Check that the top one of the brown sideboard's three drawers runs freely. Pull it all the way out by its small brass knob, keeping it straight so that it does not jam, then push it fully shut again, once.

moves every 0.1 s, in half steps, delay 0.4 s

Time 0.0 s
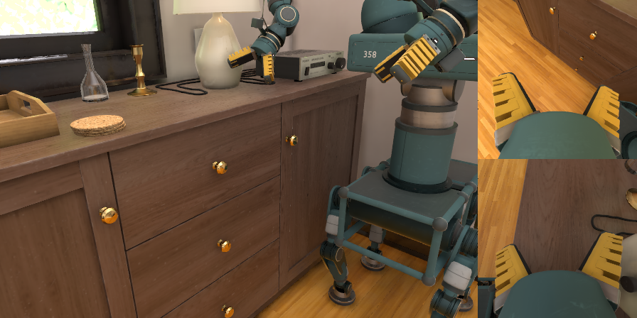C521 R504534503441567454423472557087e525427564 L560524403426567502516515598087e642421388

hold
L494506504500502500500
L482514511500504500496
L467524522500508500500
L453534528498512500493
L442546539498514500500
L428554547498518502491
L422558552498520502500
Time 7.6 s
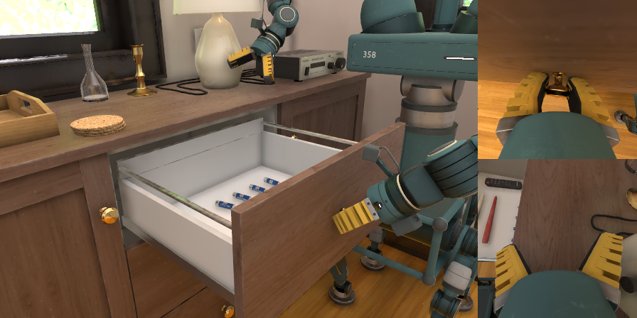C521 R504534503442567454423472557087e525427564 L546585390438567542569521569027e646506381

L416500588
L404500598e411500526
L404500598e407502534
L406500596e406502540
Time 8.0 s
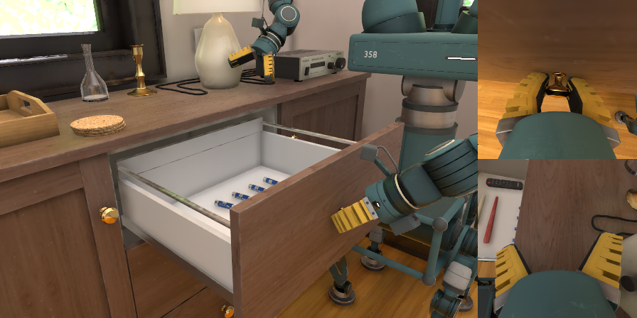C521 R505534502441567454423471557087e525427564 L544585392438567541569521569027e645505381

L406500596e406502546
L404500598e404504554
L404500596e409508562
L404500596
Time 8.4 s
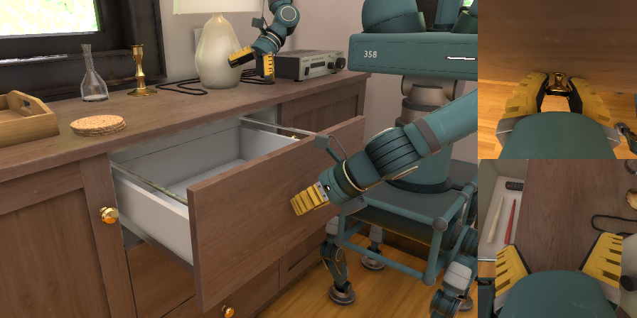C521 R504534502441567454423472557087e525427564 L528585408438567541569521569027e629504385

L406500596
L406500594
L414500586
L425500575
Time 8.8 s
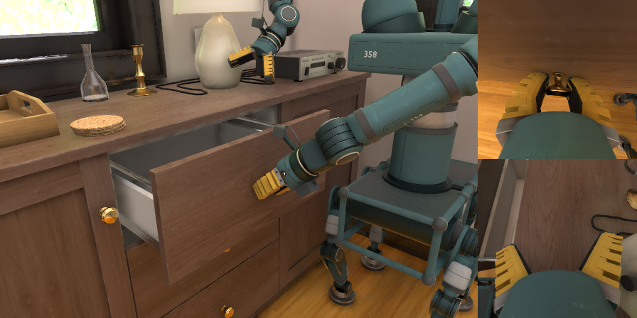C521 R504534502441567454423472557087e525427564 L510585426439568541569521569027e611504395

L437500563
L448500552
L458500542
L467500533
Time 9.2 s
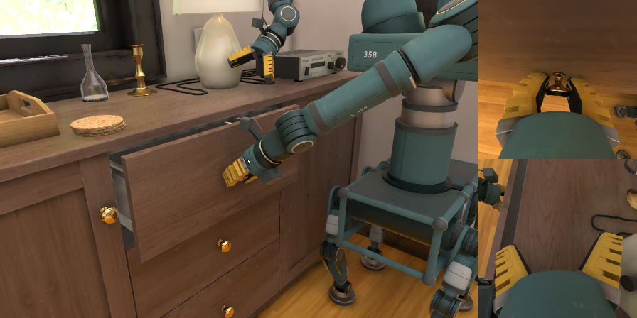C521 R504534503441567454423472557087e525427564 L494585442439568541569521569027e595505410

L475500525
L479500521
L481500519
L479500521
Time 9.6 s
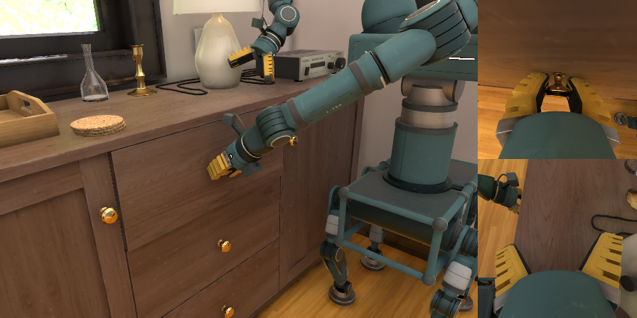C521 R504534502441567454423472557087e525427564 L486585450439567541569521569027e588508423

hold
hold
L489500513502500502510
L496500506502500502526
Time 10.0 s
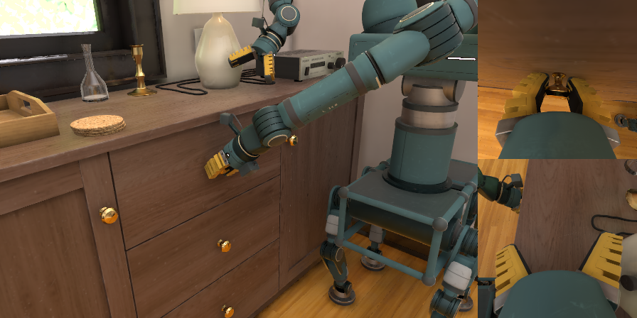C521 R505534502441567454423471557087e525427564 L484585452439567541569521569027e586509427

L496500504
hold
hold
hold
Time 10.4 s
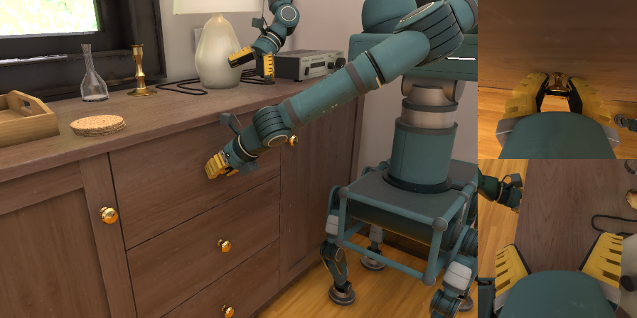C521 R504534502441567454423472557087e525427564 L484585452438567541569521569027e586509426

hold
L500500504500500500504
L508492500
L518480491500500500507
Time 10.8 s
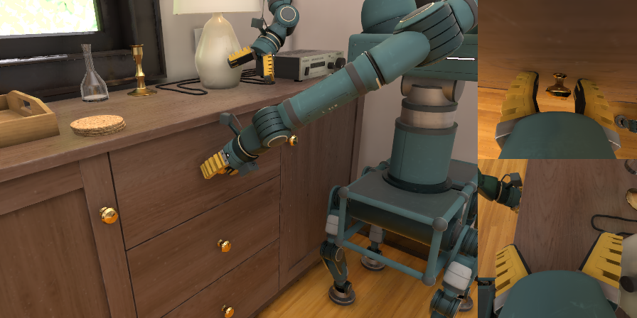C521 R504534503441567454423472557087e525427564 L484585451438567542569521569053e587509426

L529466477
L541458472500500500510
L551448466
L554442464500500498506
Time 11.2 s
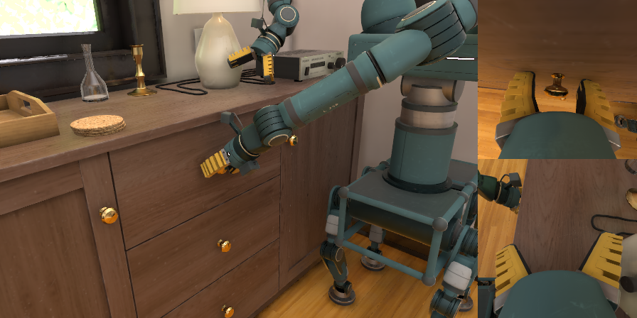C521 R504534503441567454423472557087e525427564 L485584452438567542569521569065e587508425

L549448468
L539460474
L527474483
L515482487
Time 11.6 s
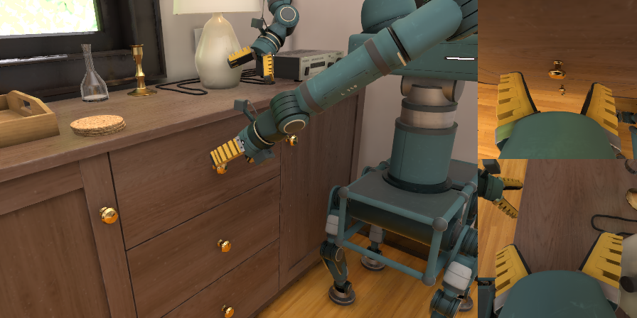C521 R504534503441567454423472557087e525427564 L494574445438566541569521569083e591496410

L508490496
hold
hold
hold
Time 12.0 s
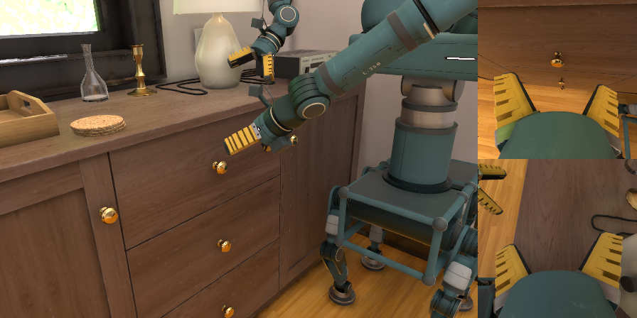C521 R504534502441567454423472557087e525427564 L501567441438567541569521569085e596484400

hold
hold
hold
hold
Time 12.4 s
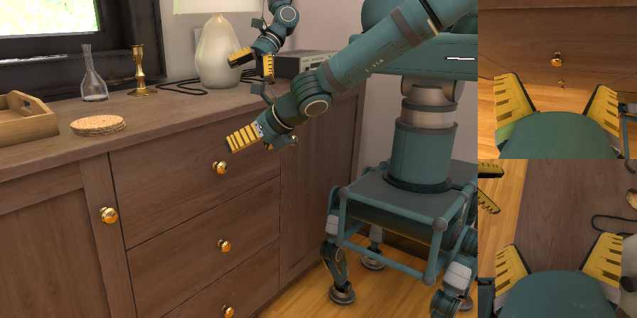C521 R504534502441567454423472557087e525427564 L502566440438567541569521569085e597483399

hold
hold
hold
hold
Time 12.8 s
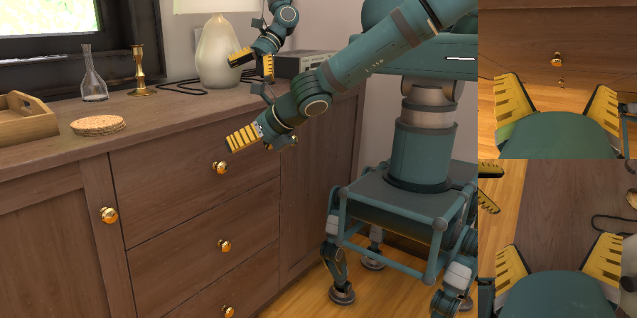C521 R504534502441567454423472557087e525427564 L502566440438567541569521569085e597483399

hold
hold
hold
hold
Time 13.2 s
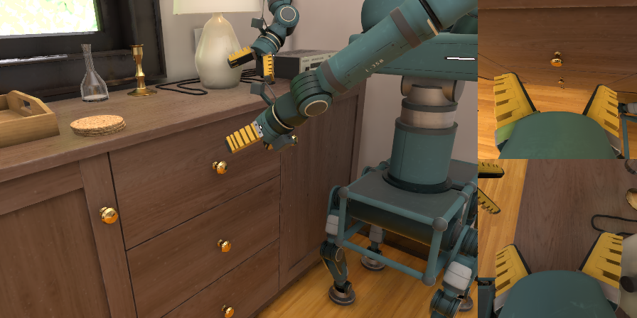C521 R504534502441567454423472557087e525427564 L502566440438567541569521569085e597483399

hold
hold
hold
hold
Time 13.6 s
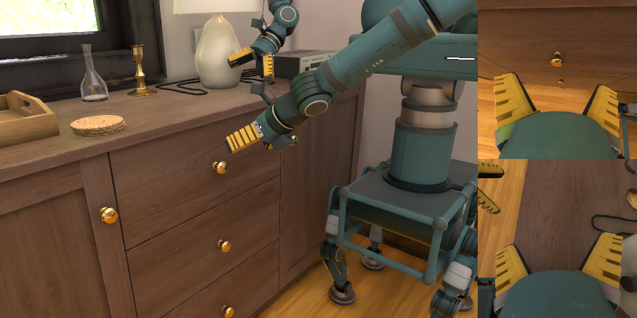C521 R504534502441567454423472557087e525427564 L502566440438567541569521569085e597483399

done
